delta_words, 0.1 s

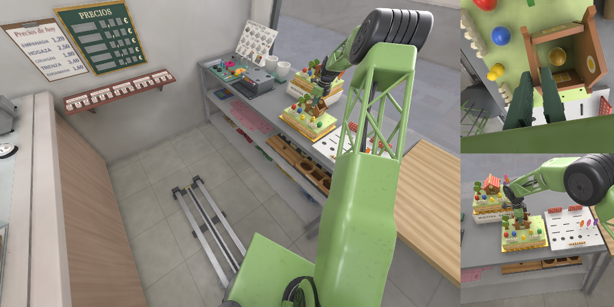R 514 647 877, 0 100 0, 82 0 58, 14. Camera 760, 0 79 62, 100 0 0

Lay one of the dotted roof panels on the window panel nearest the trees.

R right 2 up 23
